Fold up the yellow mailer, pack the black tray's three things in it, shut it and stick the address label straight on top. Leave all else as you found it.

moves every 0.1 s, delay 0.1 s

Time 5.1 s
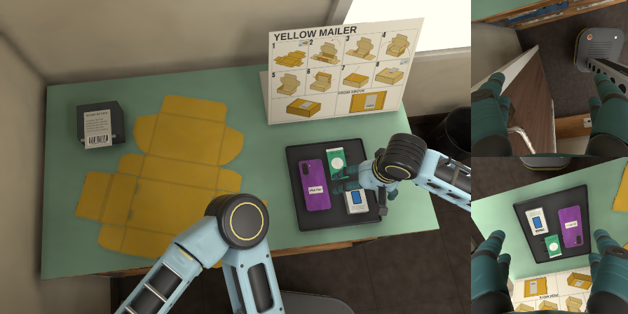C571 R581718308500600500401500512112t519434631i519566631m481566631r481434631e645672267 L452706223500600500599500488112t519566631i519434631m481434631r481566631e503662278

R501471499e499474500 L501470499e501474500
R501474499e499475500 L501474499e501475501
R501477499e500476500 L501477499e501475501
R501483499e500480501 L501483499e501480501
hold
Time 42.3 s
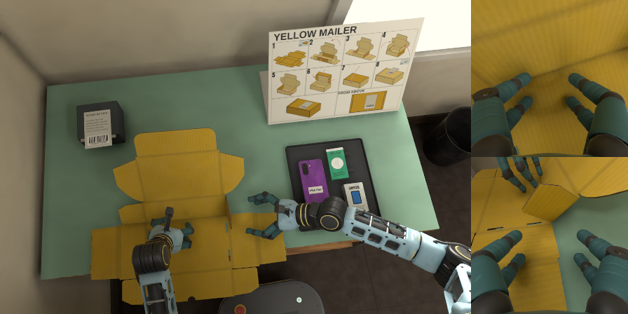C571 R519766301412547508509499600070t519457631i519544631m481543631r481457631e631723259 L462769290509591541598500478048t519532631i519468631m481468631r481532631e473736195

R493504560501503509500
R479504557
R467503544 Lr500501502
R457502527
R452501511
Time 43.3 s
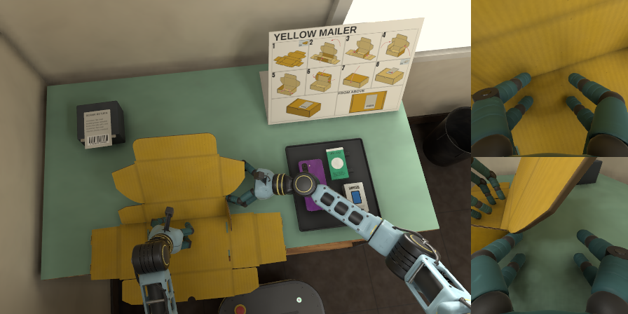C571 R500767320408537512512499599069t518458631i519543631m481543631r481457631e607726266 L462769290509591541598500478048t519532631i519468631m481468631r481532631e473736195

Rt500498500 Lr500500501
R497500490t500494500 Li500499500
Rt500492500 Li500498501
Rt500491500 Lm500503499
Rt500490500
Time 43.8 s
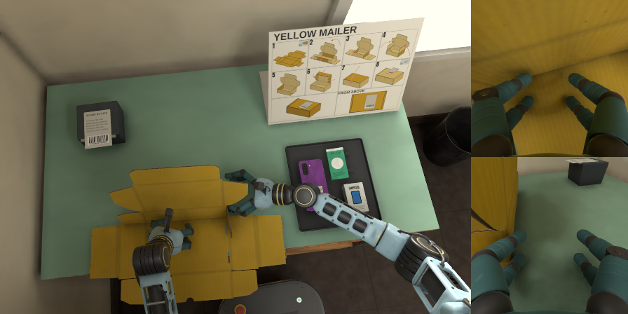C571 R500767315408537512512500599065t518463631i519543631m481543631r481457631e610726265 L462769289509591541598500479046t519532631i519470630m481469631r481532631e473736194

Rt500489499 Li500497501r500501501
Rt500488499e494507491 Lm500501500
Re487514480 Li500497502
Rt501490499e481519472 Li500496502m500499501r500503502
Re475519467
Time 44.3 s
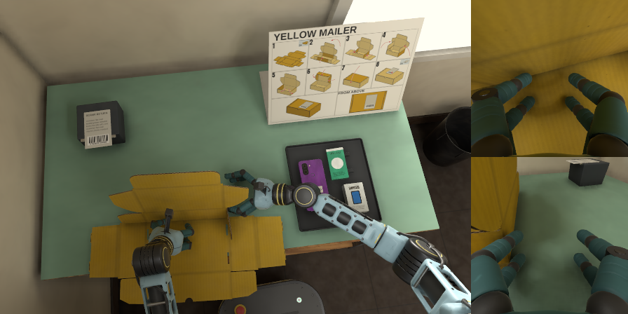C571 R500766315408537511512500599070t518457631i519543631m481543631r481457631e607729260 L462769289509591542598500479046t519532631i519470630m481471631r481530631e473736194

Re470517466 Li500495502m500498501
R497502500t500499500i500497500m500496500r500504500e467514467 Lr500504501
R502503506499501498500t500511500i500488500m500488500r500512500e475508479 Lm500497500r500505501
R510504513498501496500t500512500i500488500m500488500r500512500e488502494 Li500494502
R525502514498502493500t500512500i500488500m500488500r500512500 Lm500496501r500506502
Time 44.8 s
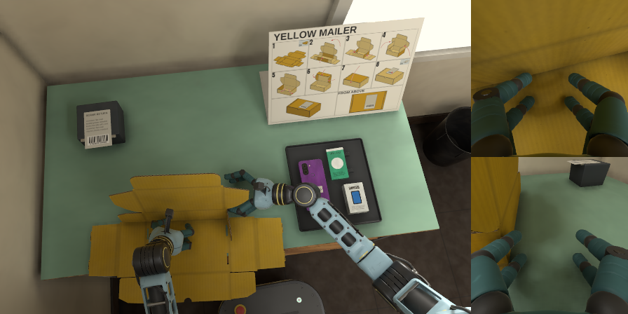C571 R500766315408537511511499599066t518458631i519540631m481540631r481460631e598734250 L462769289509591542598500479047t519532631i519469631m481470631r481530631e473736194

R539499509498502490500t500512500i500488500m500488500r500512500 Li500500499
R544495495499503486500t500502500i500496499m500496499r500504499 Li500503499m500494502
R540492481500504483500t500511498i500483496m500483496r500517496 Lr500506502
R527491465504503481500t500503500i500498500m500498500r500502500 Lm500493501
R514491453509500481500t500512497i500483495m500483495r500517495
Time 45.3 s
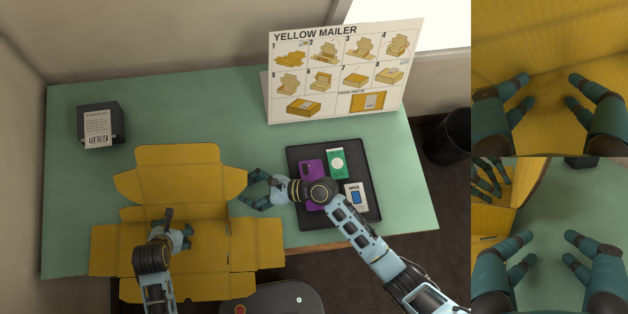C571 R514766316415551513515499599036t518473631i519525630m481525630r481476630e607735248 L462769289509591540598500478049t519532631i519467632m481471630r481530631e473736194

R504493446514498481500t500500501i500503502m500503502r500497502 Lm500493502r500507502
R499494443516496482500 Lm500492502r500508502
R497494443517495483500
R496495443517494484500 Lm500491502
R494496444517494484500r500498500 Lr500509503
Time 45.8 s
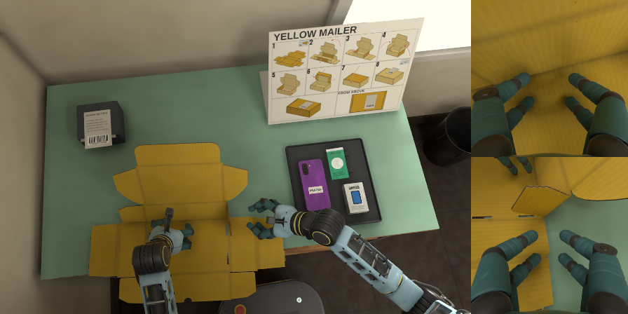C571 R519763294430568523510477597028t518477631i519522631m481521631r481479631e616736235 L462769289509591541598500478049t519532631i519467631m481471631r481530631e473736195

R491498446516494483500 Lm500490502
R480499450514495481500 Lr500510502
R467501454511496480500 Lm500490502
R454502457510497480500 Lm500489502r500511502
R447502459510496482500 Lm500489501r500512502
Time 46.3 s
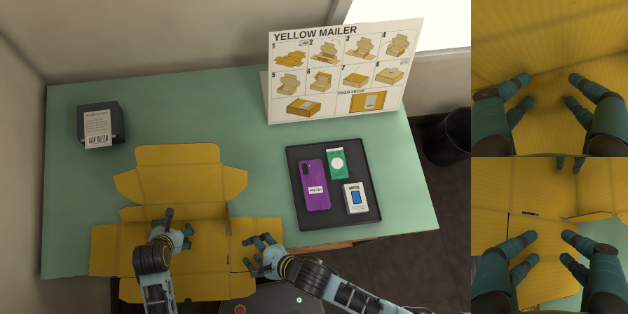C571 R512762270449578536492454589030t518477631i519523631m481522631r481477631e606738223 L462769289509591541598500478049t519532631i519467631m481470631r481530631e473736195

R450502459513493485500
R457501459516490489500 Lm500488501
R468502460517487492500 Lr500512501
R477502463517485494500 Lm500487501r500512501
R483502466517484495500 Lr500513501
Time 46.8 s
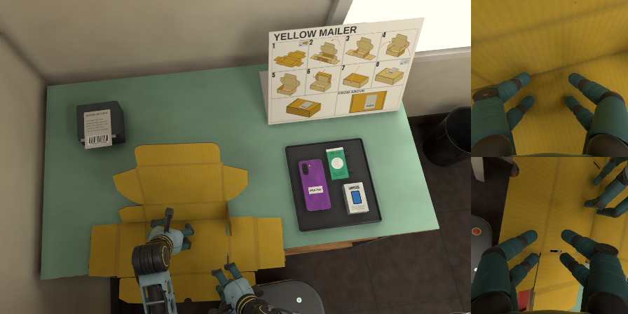C571 R494763253459578547473440575030t518477631i519523631m481522631r481477631e590737220 L462769289509591541598500478049t519532631i519467631m481470631r481531631e473736195

R486503468517484496500 Lm500486501
R489508471516487498500
R492515475514490500500 Lm500485501
R496523483510494501500 Lr500514502
R498528491506497502500e503501504
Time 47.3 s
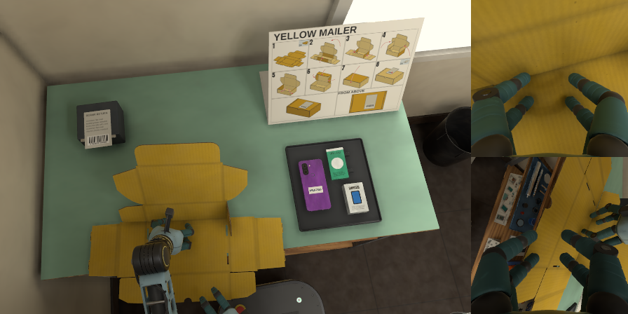C571 R489766240452567557458426553030t518477631i519523631m481523631r481477631e591737219 L462769289509591541597500478049t519532631i519467631m481469631r481531631e473736195

R499523497
R500514501501500501500 Lr500514501
Lr500515501
hold
hold
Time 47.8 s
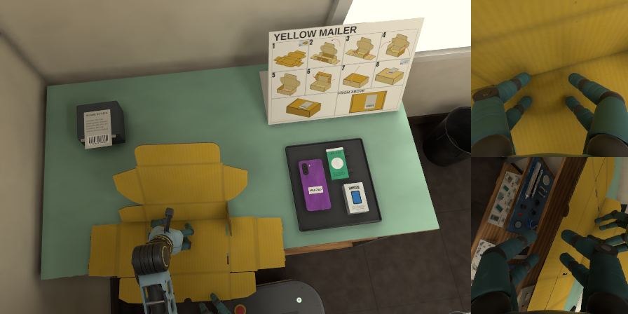C571 R489772239451564559459423549030t518477631i519523631m481523631r481477631e591737220 L462769289509591541597500478049t519532631i519467631m481467631r481531631e473736195

hold
hold
Lm500489500r500515501
R499500503 Lm500489501
hold
Lr500516502
Lm500491501
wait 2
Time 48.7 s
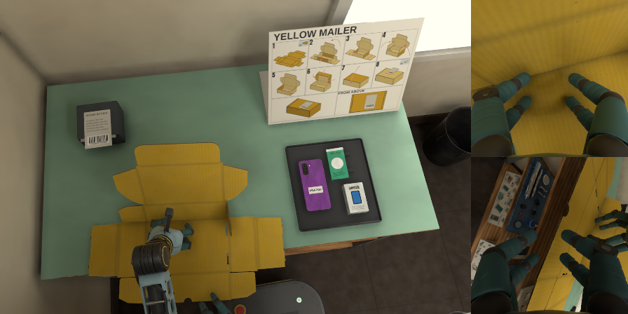C571 R489772239451564559459423549030t518477631i519523631m481522631r481477631e591737221 L462769289509591541597500478049t519532631i519467631m481466631r481531631e473736195

R499501501 Lm500492501
Re499497500 L501512502e506497497
R500502501e499492500 Lm500493501e506492496
Re500486501 Lr500516501e507486495
Re499482501 Lm500493501e506482494
Re498478501 Lr500516501e506478494
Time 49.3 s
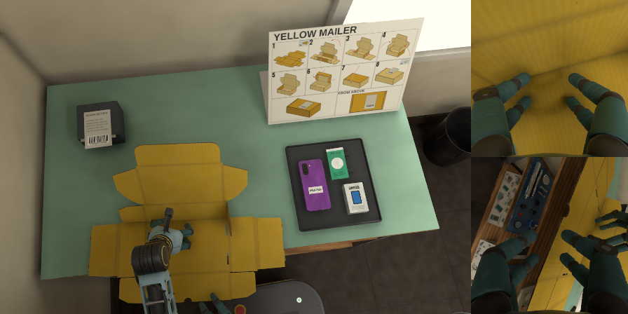C571 R489773239451564559459423549030t518477631i519523631m481522631r481477631e591734221 L462769289509591541597500478049t519532631i519467631m481467631r481532631e474732194

Re497477501 Lm500494501r500516501e506477495
Re497476501 Le506477495
R500500502e497478501 L502511501e505479496
Re497481501 Le505482497
Lm500494501
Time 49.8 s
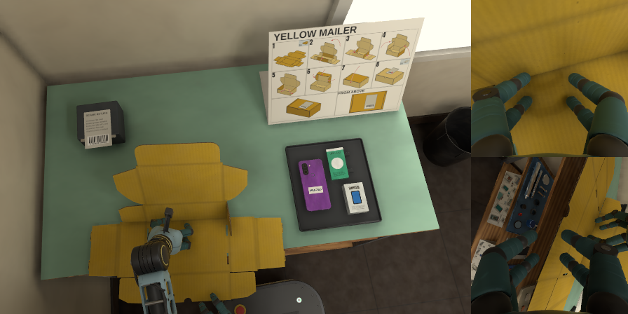C571 R489773239451564559459423549030t518477631i519523631m481523631r481477631e590726221 L462769289509591541597500478049t519532631i519467631m481467631r481532631e475725194

R500500502e498491501 Le504492498
hold
hold
Lm500495501
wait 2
R497502507501496501500
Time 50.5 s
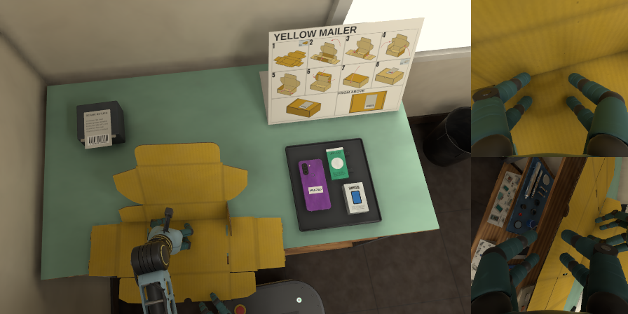C571 R489773239451564559459423549030t518477631i519523631m481523631r481477631e589722221 L462769289509591541597500478049t519532631i519467631m481467631r481532631e475721193

R494502511503493503500
R493495516503492503500
R494484517501494501500 Lm500496501
R496472518499496499500 Lr500515501
R497464519497498498500
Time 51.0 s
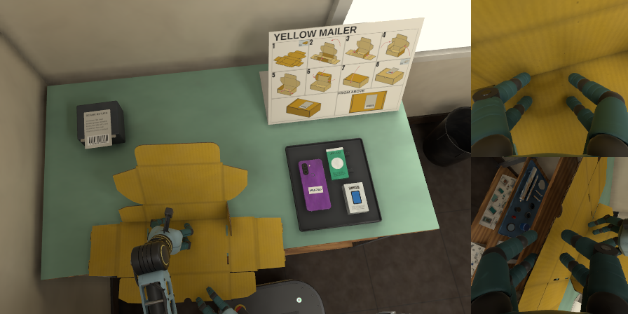C571 R486769244445562556456421544030t518477631i519523631m481523631r481474631e591723226 L462769289509591541597500478049t519532631i519467631m481467631r481533631e475721193

R497463526497499497500 Lr500514502
R497466534496500496500r500507499
R497475540496500496500r500509499e494498520
R497484542497500496500r500512498 Lm500497501
R497492541497500496500r500513498
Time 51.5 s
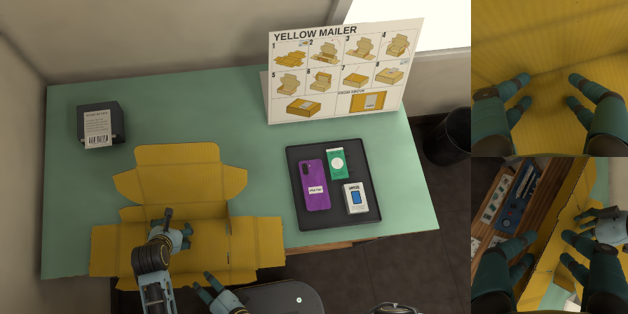C571 R486756255447568552452426548030t518477631i519523631m481523631r481472632e591722232 L462769289509591541598500478049t519532631i519467631m481467631r481532631e475721193

R497498537497500496500r500512498
R497503531498500497500r500512498
R498506526498500497500r500512498 Lm500498501
R498510522r500510498 Lr500514501
R499511519499500498500
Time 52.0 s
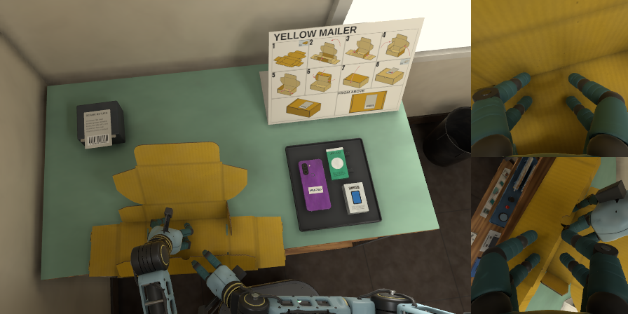C571 R485757266450572549450430551030t518477631i519523631m481523631r481480631e588721236 L462769289509591541598500478049t519532631i519467631m481467631r481532631e475721193

R499509513
Rr500501500 Lm500498501
R500503506r500499500
Rr500498501
Rr500497501 Lm500499501
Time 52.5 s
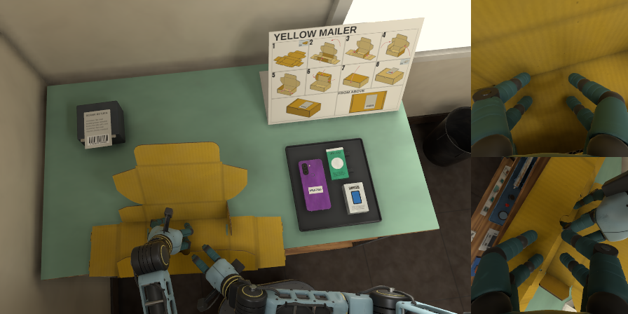C571 R485759269451573549449431551030t518477631i519523631m481523631r481483629e587721238 L462769289509591541598500478049t519532631i519467631m481467631r481533631e475721193

Rr500496502
R501500501t500505500i500494500m500495500
R503493491501499501500 Lr500513501
R507488479502499502500t500505500i500494500m500495500
R512490465t500505500i500494500m500495500e515505485
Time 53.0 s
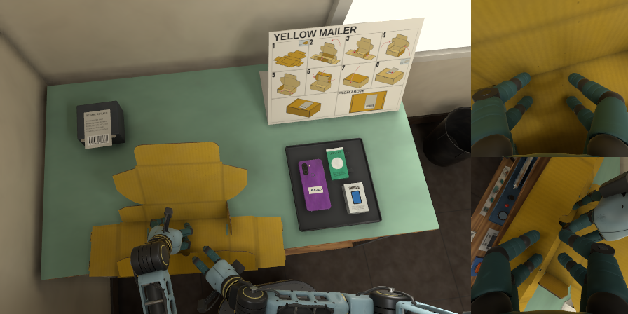C571 R485757267451572549449431551021t518481631i519519632m481519631r481482630e588721237 L461769289509591541598500478049t519532631i519467631m481468631r481533631e475721193

R517495455t500505500i500494500m500495500e518505481
R523500451t500505500i500494500m500495500e521505478 Lr500512501
R528503451t500505500i500494500m500495500e525504478
R535508456498501498500t500505500i500494500m500495500 Lr500511501
R538511466495502499500t500505500i500494500m500495500
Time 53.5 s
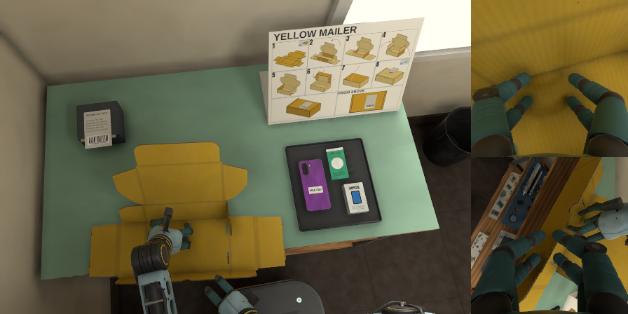C571 R495756247450571549449429550005t518489631i519510632m481511631r481479631e598723228 L461769289509591541598500478049t519532631i519467631m481468631r481533631e475721193

R538514481490505503500t500505500i500494500m500495500
R534514493486509508500t500505500m500495500 Lm500499500
R529514501483511511500t500502499i500495498m500496498r500505499
R524512503482512513500t500508496i500487493m500489494r500514496 Lr500511501
R521511504482512513500t500504498i500493496m500495498r500507498
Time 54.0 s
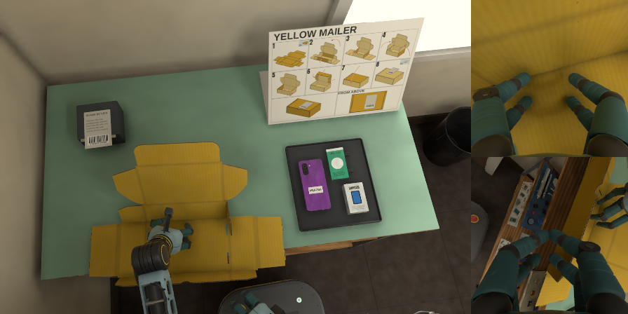C571 R509761242447574541463436568000t518493631i519505631m481504630r481484630e614722224 L462769289509591541598500478049t519532631i519467631m481467631r481532631e475721193

R518510505482512514500i500494497
R516509505482511514500 Lm500500501r500511501
R513509505482510513500e525493502
R510507505481510513500t500503499r500501500e521493504
R507506506481509513500
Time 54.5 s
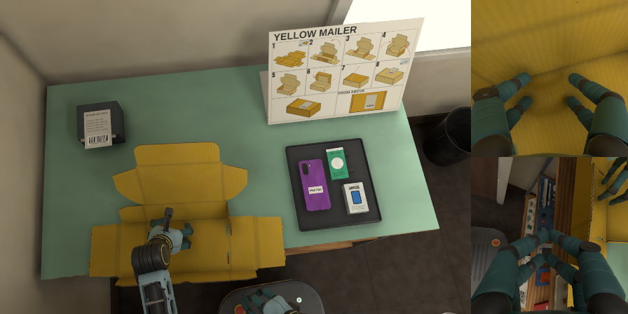C571 R515764243439573532484450585000t518493631i519505631m481502629r481486629e623720223 L462769289509591541598500478049t519532631i519467631m481467631r481533631e475721193

R505505507480508513500i500494498 Lm500501501
R504504509480507513500t500503499i500495498
R503504510479506513500 Lr500510502
R503504511479505512500
R502503513478504512500t500502499
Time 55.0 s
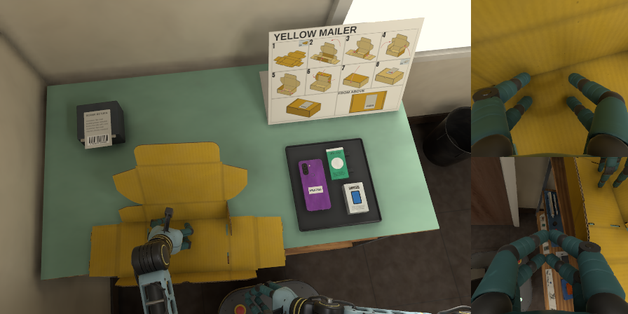C571 R517766246428567517503478598000t518493631i519506631m481502629r481487629e631717228 L462769289509591541598500478049t519532631i519467631m481467631r481533631e475721193

R501503517480502510500
R500502525483499507500 Lm500502501
R498501534489496503500
R496501542494493499500 Lr500510502
R492501545498491495500e486485561
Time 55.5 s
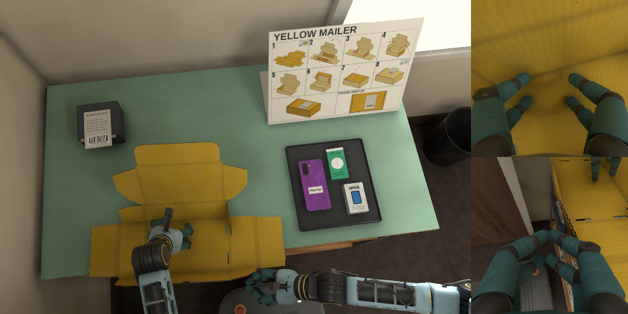C571 R517767254422562503503499600000t518492631i519505631m481502629r481487630e633714240 L462769289509591541598500478049t519532631i519467631m481467631r481532631e475721193

R487500544500489490500
R483499540501488484500i500496498 Lm500503501
R479499533502488480500
R478498524503488478500
R478498515504487478500
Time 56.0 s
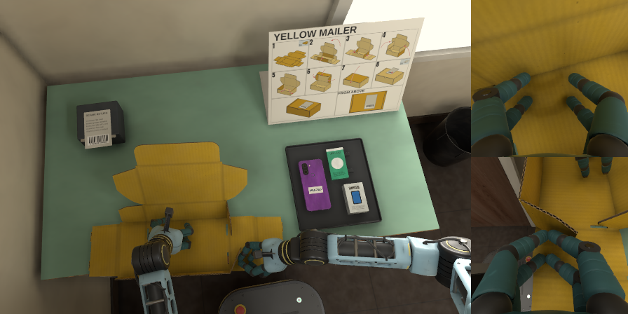C571 R511767270434575492488500599000t518492631i519505631m481502629r481487630e623709263 L462769289509591541598500478049t519532631i519467631m481467631r481533631e475721193

R480499508505486480500t500502499i500497498
R483499504506484482500
R485500502507482483500 Lm500503500r500509502
R487500501508481484500t500502499
R486500500507480485500
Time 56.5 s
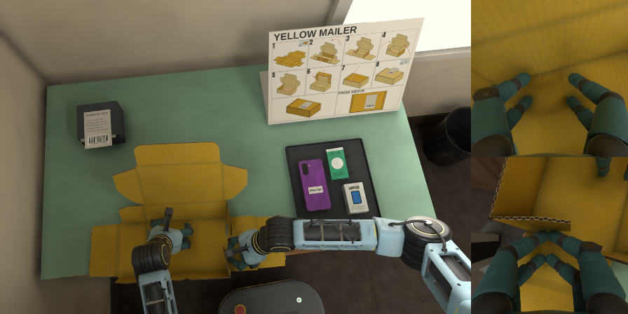C571 R504767272461591487464497593000t518492631i519505631m481502629r481487630e600704274 L462769289509591541598500478049t519532631i519467631m481468631r481533631e475721193

R485500500506480487500
R482501500505479488500 Lr500508501
R478502500504478489500t500504498i500493496m500497498r500504499
R476502499502479491500t500515492i500477486m500482489r500520491
R477501499501483493500t500524485i500465473m500470476r500532480
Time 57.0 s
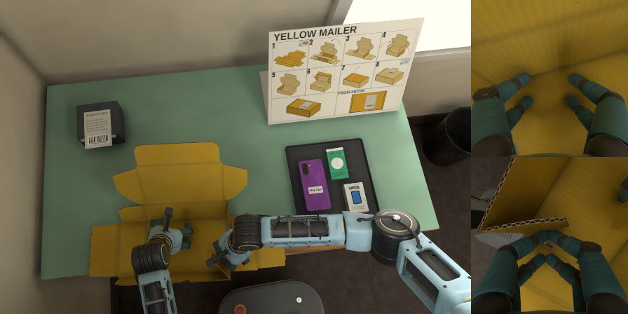C571 R497768272482597485437500578000t518493630i519504630m481500628r481489629e581699275 L461769289509591541598500478049t519532631i519467631m481468631r481533631e475721193

R482501499500488496500t500501501i500501501m500504503r500501502
R489501500500493498500 Lr500507502
Rt500501501i500501501r500501502
Rt500502500r500504500 Lr500506502
Ri500498500r500505500
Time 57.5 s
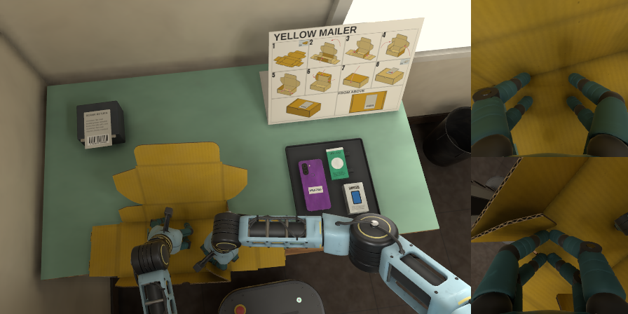C571 R492768272488598484429503570000t518493631i519507632m481505632r481490631e573696272 L461769289509591541598500478049t519532631i519467631m481468631r481533631e475721193

Rt500503500r500506500
Rt500502499i500497499m500498499r500505499 Lr500506502
Rt500505498i500492497m500494497r500506497
R500500500i500493497r500504497
Ri500492497r500505497
Rr500505498
R500501500i500493497 Lr500505502
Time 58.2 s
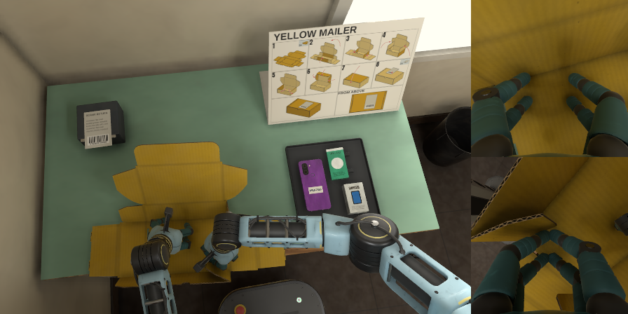C571 R492768272487598484429503570000t518494631i519507632m481505631r481492631e573696273 L462769289509591541598500478049t519532631i519467631m481468631r481533631e475721193

hold
Rt501504498 Lm500504501
Rt501503498i500494497r500505498
Lm500504500
R501500500502499501500
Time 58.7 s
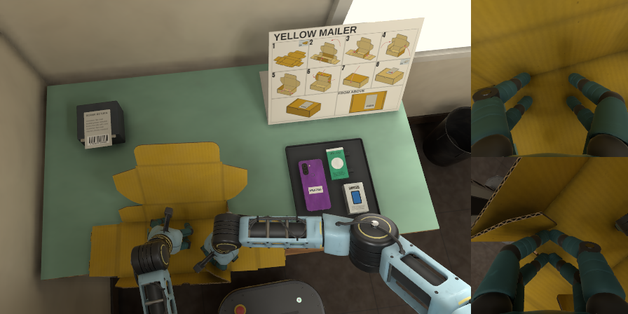C571 R492768271487598484429503570000t519494631i519506632m481505631r481492631e573697272 L462769289509591541598500478049t519532631i519467631m481468631r481533631e475721193

R501500500506497502500m500495498e505498505
R503500499511495503500i500495497 Lr500505501
R505500498515493505500t500503499r500504498
R509500497517492506500 Lr500504501
R514500497518492508500t500502499m500496498 Lm500504500
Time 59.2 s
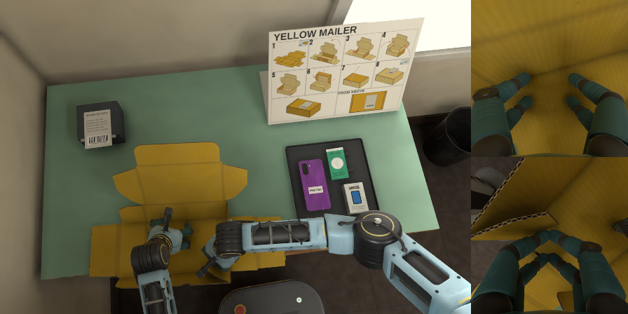C571 R493768271484599496425491565000t519494631i519507631m481505631r481492631e577696275 L461769289509591541598500478049t519532631i519467631m481468631r481533631e475721193

R524499497517492510500i500495498
R533498497515493511500
R536497498511495509500
R533497499506498507500e539498509 Lm500505501r500503502
R522498500m500496498 Lm500505501
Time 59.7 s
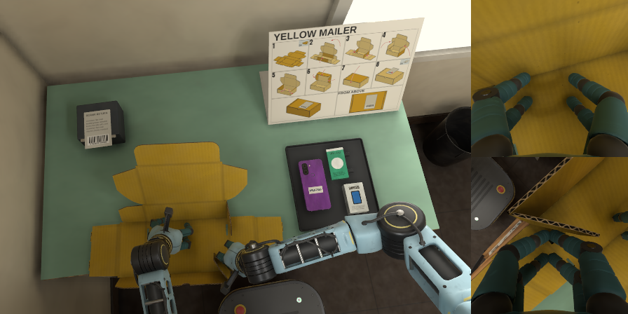C571 R503767270471595514422468554000t519494631i519507631m481505631r481492631e591697279 L462769289509591541598500478049t519532631i519467631m481467631r481533631e475721193

R512500501501500501500
R504501501t500502499r500504498
Ri500496498
hold
Lm500506500
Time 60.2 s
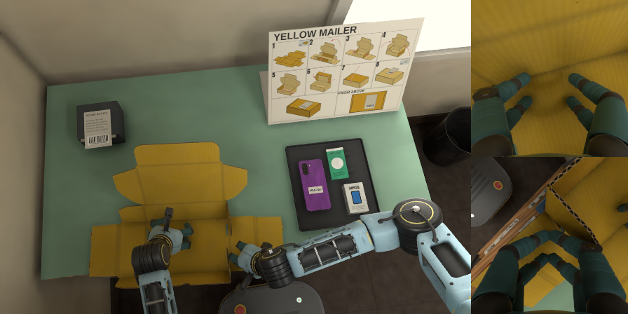C571 R508767270468593517423464552000t519494631i519506631m481504631r481492631e597696281 L462769289509591541598500478049t519532631i519467631m481467631r481532631e475721193

R500500500500499501500t500501499i500497498m500498498r500503498 L502508500501502500500t500510500i500491500m500495501r500514501
R502499499501497502500t500494500i500505500m500505500r500496500 L501500497501505500500t500522500i500479500m500480501r500529499
R505498498503494504500t500485501i500515501m500515501r500487501 L501491494500507499500t500531500i500468500m500463499r500546495
R509496495504490506500t500482501i500519501m500519501r500484501 L501483491499506494500t500523500i500474499m500459496r500547491
R512494492506487509500i500515500 L502479489498503489500t500514499r500519495
R516493489507485511500i500508500r500493500 L504481488496500483500m500493498r500498501
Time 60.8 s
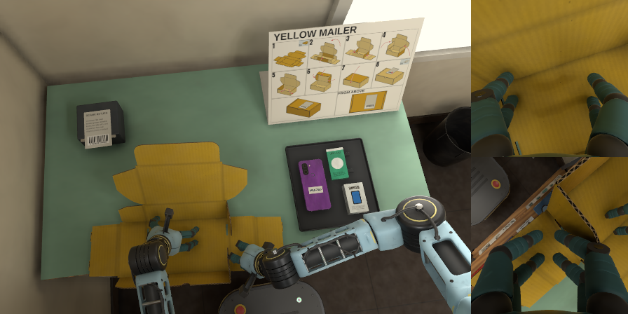C571 R510766270462591517421459545026t519478632i519520632m481519632r481480631e603696281 L462766288515591539596497472109t519563632i519438632m481433631r481575628e473721192

R521493487508485512500t500499500i500502500r500498500 L504485489495497480500m500503501r500490504
R527494484508487513500m500501500 L504489492494496478500m500506502r500492503
R534495482508491514500 L504491493494495478500
R541497479507497514500e556504478 L504492493494494478500
R542498479505503512500t500501500i500499500m500499500 L504492493493494478500
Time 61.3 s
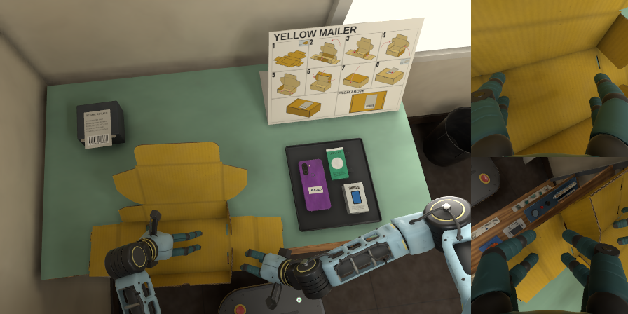C571 R518763265446582518422443526033t519475631i519524631m481524632r481476631e617695280 L463761284536587534593470477112t519566631i519434631m481433631r481567631e472721194

R536499482503506508500 L505493493493494478500
R525500488501507504500r500501500 L504495493493494478500
R513500494500505502500 L504496493493494478500
L503496494493494479500
L504496494493494479500e494499504
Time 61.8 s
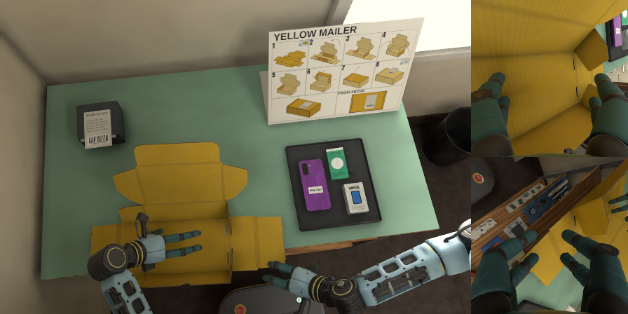C571 R531762259438575525431433528031t519476631i519524631m481523631r481477631e632697271 L466758281559574531580441489112t519566631i519434631m481434631r481566631e472722199

L505496493494494479500e489498499
L504496493494494478500e486496496
R501500499 L504496493494494478500e486496496
L504496493493494478500e487496496
L504497494493494479500e488496495
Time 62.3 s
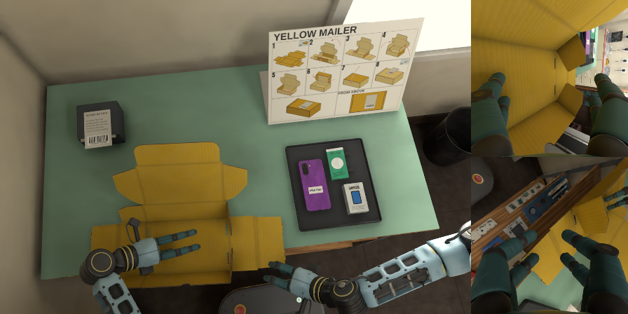C571 R531762259438574525431433528031t519476631i519524631m481523631r481477631e633697270 L468756279577556530558419502112t519566631i519434631m481434631r481566631e469721199

L504497494494494482500e489496494
L504500495495495486500e491496494
L503505496497497491500e494498497
L502511498
L501514499
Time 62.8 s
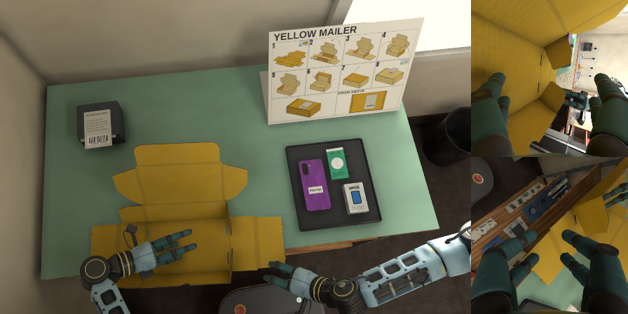C571 R531762259438574525431433528031t519476631i519524631m481523631r481477631e633697270 L469755277586538533536408513112t519566631i519434631m481434631r481566631e464719197

L501514499
hold
Li500494498m500494497
Li500490497m500490496
Li500488496m500487495
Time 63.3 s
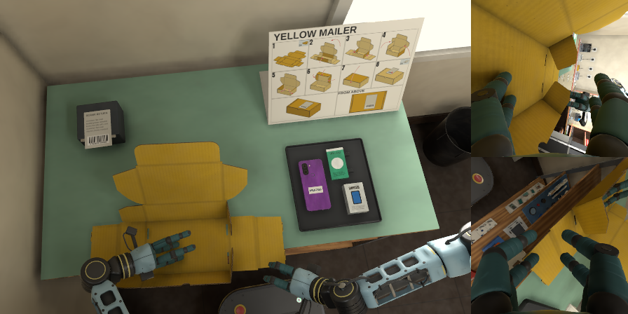C571 R531762258438574525431433528031t519476631i519524631m481523631r481477631e633697270 L469758276586539533536408514107t519566631i519443634m481443633r481566631e464719198

Li500486495m500485495
Li500484494m500484494
Li500483494m500482494
Li500481493m500481493
Li500480492m500480492
Li500479491m500479491
R500500500 Li500479490m500478490
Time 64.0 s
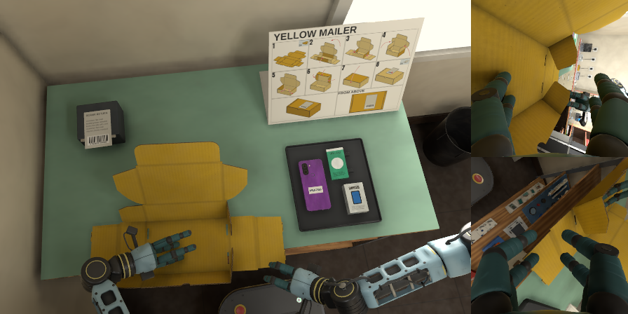C571 R531762258438574525431433528031t519476631i519524631m481523631r481477631e633697270 L469758277586539533536408513110t519566631i519440633m481440633r481566631e464719198

Li500478489m500477489
Li500477489m500476489
Li500476488m500476488
Li500476488m500475487
R502509499 Li500475487m500474486
R504521498 Li500475487m500474486
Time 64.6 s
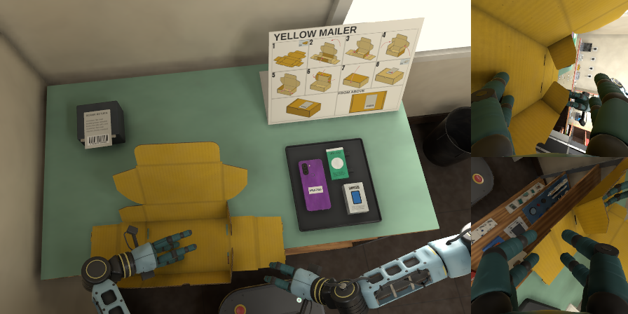C571 R532763258438574525431433528031t519476631i519524631m481523631r481477631e633697270 L469758277586539533536408513112t519566631i519438632m481439633r481566631e464719198

R502530500 Li500474486m500473485
R497531506e491509496 Li500474486m500473485
R491523514e487505504 Li500473486m500472484
R486511521500499500500 Lm500472484
R488492519500494499500 Li500473485m500472484
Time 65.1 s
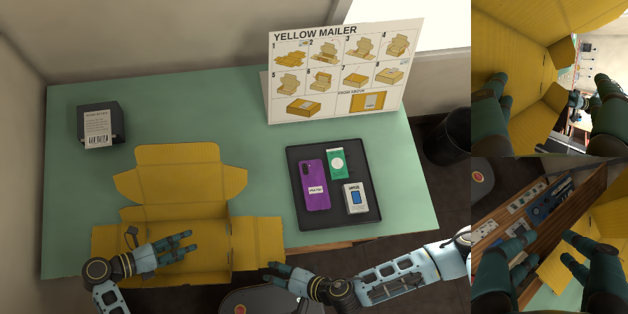C571 R530773261438574525432433528031t519476631i519524631m481523631r481477631e630700269 L469757277586538533536408513112t519566631i519437633m481437632r481566631e464719197

R491472513500488499500 Lm500472483
R493459505500483500500 Li500472483m500471483
R492453502500480500500e498457532 Li500472482
R488453499500479500500e492454534 Li500471482m500471483
R484454499499480500500e485452533 Li500471481
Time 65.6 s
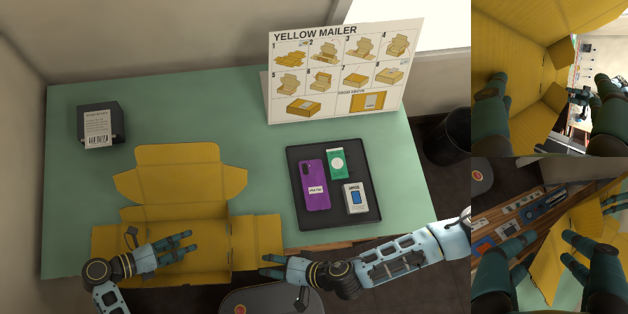C571 R528760264434574514427433514031t519476631i519524631m481523631r481476632e630691277 L470757277586538534536408513112t519566631i519436633m481436632r481566631e464719197

R480457498499482502500r500501499e484458527 Lm500471482
R476460498500484505500r500502499e484466520
R472465498500489506500e483476515 Li500471481
R468469498500493507500r500503499e480486511 Li500470480m500470481
R464475498500496506500r500504499
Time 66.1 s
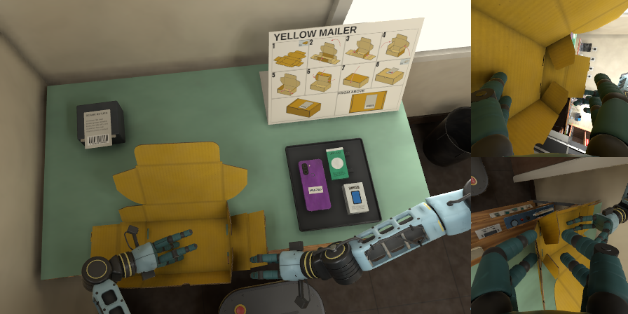C571 R518742262428570498430428498031t519476631i519524631m481523631r481475631e622674289 L470757277586538533536408513112t519566631i519436631m481436631r481566631e464719198

R461479499500498506500 Li500470481m500470481
R458485499500500505500r500504499 Lm500470482
R457490499499500505500
R456497499499500505500 Lm500471483
R456503498499500505500 Li500470481m500471483
